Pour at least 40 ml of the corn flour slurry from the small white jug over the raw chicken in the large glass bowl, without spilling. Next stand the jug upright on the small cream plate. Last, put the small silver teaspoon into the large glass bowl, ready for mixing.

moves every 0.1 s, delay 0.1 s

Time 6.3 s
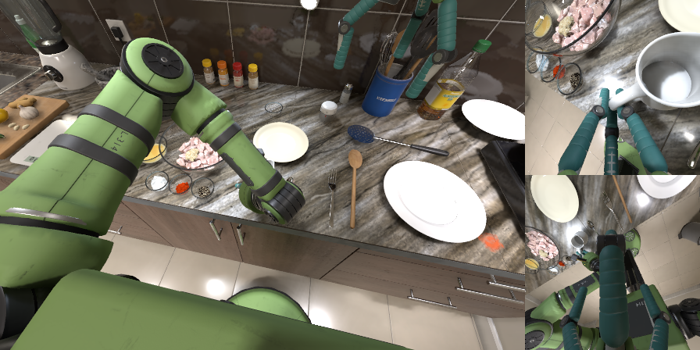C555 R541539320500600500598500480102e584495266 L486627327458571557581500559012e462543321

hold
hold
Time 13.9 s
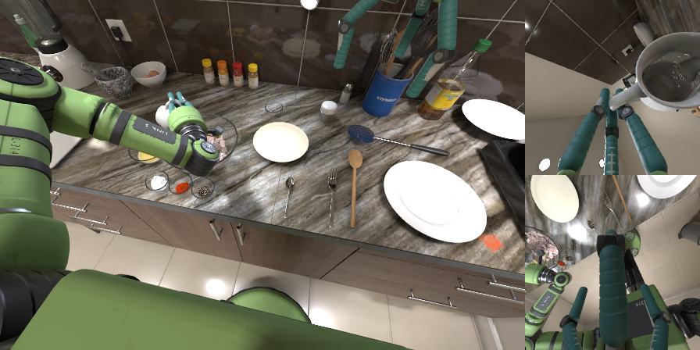C555 R541538320500600500598500480102e584495266 L442586374455495589481598496012e414545313

hold
L500499499500499499500
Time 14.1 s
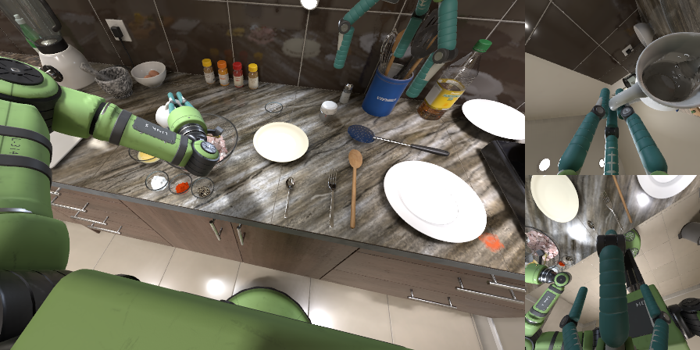C555 R541538320500600500598500480102e584495266 L442586374455495589481598496012e414545313

L499499499499498496500
L499500499498497492500
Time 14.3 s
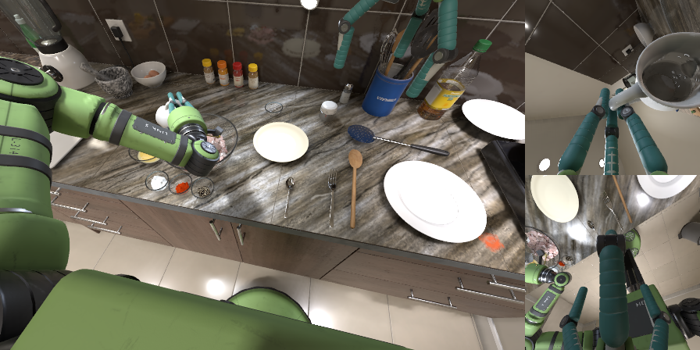C555 R541538320500600500598500480102e584495266 L442586374455496589481598495012e414545313

L499500499497496487500
L500500499496494483500
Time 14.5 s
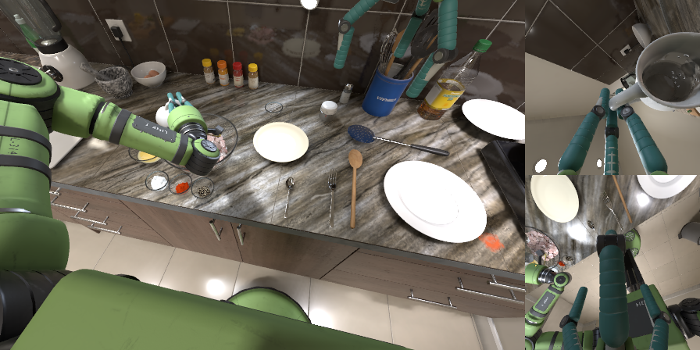C555 R541538320500600500598500480102e584495266 L441586374453499588486599494012e413545313

L500500499495492480500
L500500499495492478500
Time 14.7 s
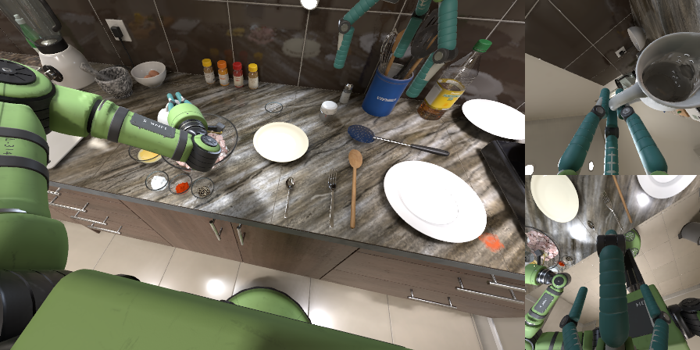C555 R541538320500600500598500480102e584495266 L441586374451506587496600491012e412545312

L501500499495492477500
L501499499495492477500
